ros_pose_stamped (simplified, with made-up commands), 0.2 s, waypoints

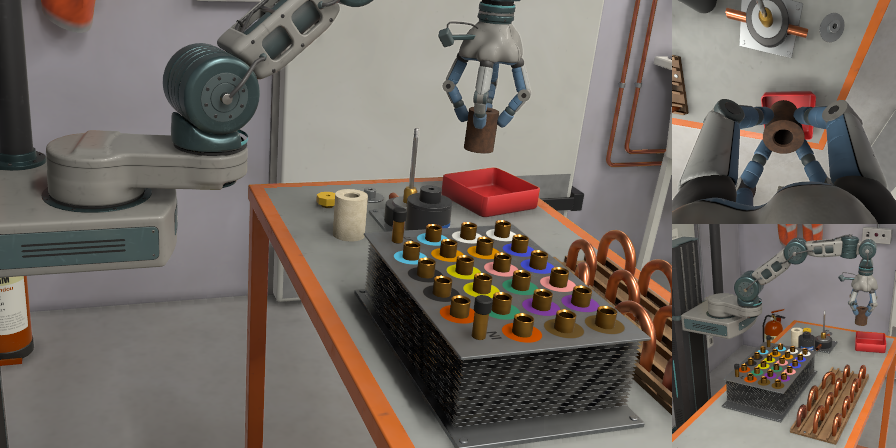R 706 62 171, -1 0 -100, 55 83 -1, 46, tips 0 -32 156, 31 0 157, 0 33 157, -33 0 157. Base. Camera 44 -1222 531, 28 88 -38, 96 -28 6
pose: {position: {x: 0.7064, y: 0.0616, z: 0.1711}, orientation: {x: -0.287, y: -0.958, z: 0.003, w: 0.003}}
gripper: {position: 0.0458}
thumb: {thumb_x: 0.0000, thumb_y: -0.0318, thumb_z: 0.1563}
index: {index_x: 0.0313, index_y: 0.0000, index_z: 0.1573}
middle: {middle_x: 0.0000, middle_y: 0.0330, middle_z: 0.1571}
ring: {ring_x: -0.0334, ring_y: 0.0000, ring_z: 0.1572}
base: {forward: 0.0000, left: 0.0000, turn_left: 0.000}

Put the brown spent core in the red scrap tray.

pose: {position: {x: 0.7281, y: 0.0710, z: 0.1378}, orientation: {x: -0.288, y: -0.958, z: 0.001, w: -0.001}}
gripper: {position: 0.0313}
thumb: {thumb_x: 0.0000, thumb_y: -0.0214, thumb_z: 0.1527}
index: {index_x: 0.0103, index_y: 0.0010, index_z: 0.1493}
middle: {middle_x: 0.0010, middle_y: 0.0130, middle_z: 0.1491}
ring: {ring_x: -0.0129, ring_y: 0.0005, ring_z: 0.1493}
base: {forward: 0.0001, left: 0.0000, turn_left: 0.000}
